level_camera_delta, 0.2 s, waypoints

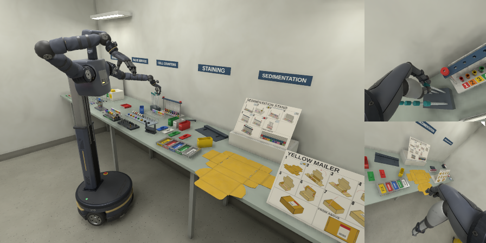R -349 178 1277, 0 100 0, 100 0 -9, 96, tips 15 -12 123, 21 106 124, 4 106 125, -13 107 122, -28 104 102. L -270 555 2333, 0 100 0, -64 0 -77, 5, tips 15 -37 125, 23 -56 126, 6 -58 126, -10 -42 59, -22 -41 53. Base. Camera 777, 1 36 93, 100 -2 0

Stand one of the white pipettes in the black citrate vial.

R500500500t500500500 L500486500500500500495t500497499i500501499m500502499r500500500l500500500 B500500500
